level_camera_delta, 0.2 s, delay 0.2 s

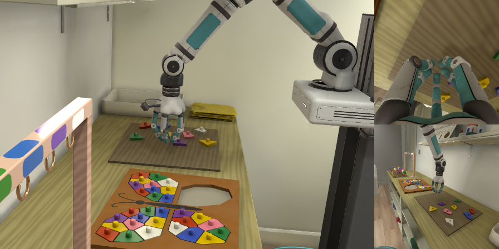R -32 480 1450, 0 100 0, 34 0 94, 22, tips 0 -19 146, 19 -6 147, 11 15 147, -11 15 147, -18 -6 146. Base. Camera 1313, 2 28 96, 100 -7 0

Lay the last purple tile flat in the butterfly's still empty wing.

R528502588500504500499t500499500i500500500m500500500r500501500l500500500 B500500500
